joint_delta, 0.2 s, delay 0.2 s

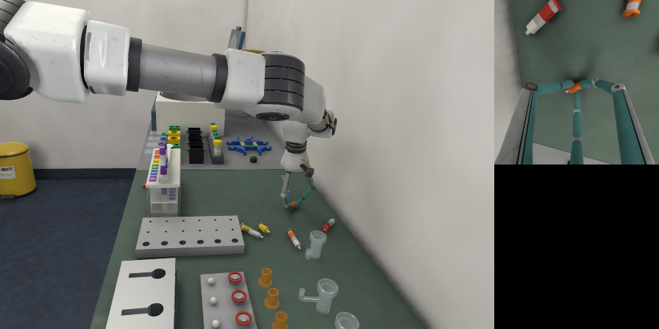R joints 26 86 -51 55 -80 57 74, 386 -786 17, 11 -12 -99, 31 95 -8, 14, tips 0 -14 198, 11 6 198, -12 8 199. Torso joints 401. Base. Camera -460 -444 541, 89 -19 -40, -18 -98 8

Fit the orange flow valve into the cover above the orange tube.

R519519527516597594538486t500512496i486491494m515488493 B500500500
